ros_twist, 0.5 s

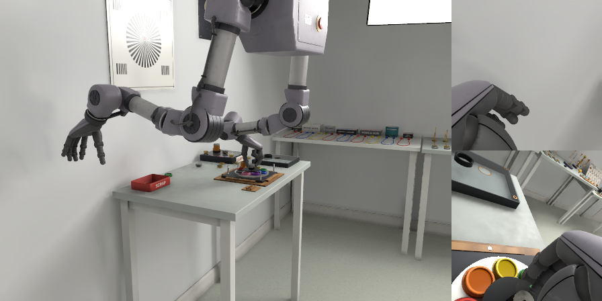R 312 -378 63, 1 0 -100, -56 -83 0, 20, tips 15 29 124, 22 64 125, 5 63 125, -12 43 56, -28 40 50. L 511 318 190, 0 0 -100, -100 0 0, 96, tips 15 12 123, 26 -105 124, 5 -106 125, -16 -106 122, -40 -102 103. Base. Camera -474 1054 434, 53 -83 -19, -84 -54 0

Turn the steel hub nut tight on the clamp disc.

right_twist: {linear: {x: 0.000, y: 0.001, z: 0.001}, angular: {x: 0.01, y: -0.01, z: 0.25}}
right_gripper: {position: 0.022}
right_thumb: {thumb_x: -0.005, thumb_y: -0.026, thumb_z: 0.006}
right_index: {index_x: 0.000, index_y: 0.010, index_z: 0.002}
right_middle: {middle_x: 0.000, middle_y: 0.011, middle_z: 0.002}
right_ring: {ring_x: 0.000, ring_y: 0.000, ring_z: 0.000}
right_little: {little_x: 0.000, little_y: 0.000, little_z: 0.000}
left_twist: {linear: {x: 0.000, y: 0.000, z: 0.000}, angular: {x: 0.00, y: 0.00, z: 0.00}}
left_gripper: {position: 0.096}
left_thumb: {thumb_x: 0.000, thumb_y: 0.000, thumb_z: 0.000}
left_index: {index_x: 0.000, index_y: 0.000, index_z: 0.000}
left_middle: {middle_x: 0.000, middle_y: 0.000, middle_z: 0.000}
left_ring: {ring_x: 0.000, ring_y: 0.000, ring_z: 0.000}
left_little: {little_x: 0.000, little_y: 0.000, little_z: 0.000}
cmd_vel: {linear: {x: 0.000, y: 0.000}, angular: {z: 0.000}}
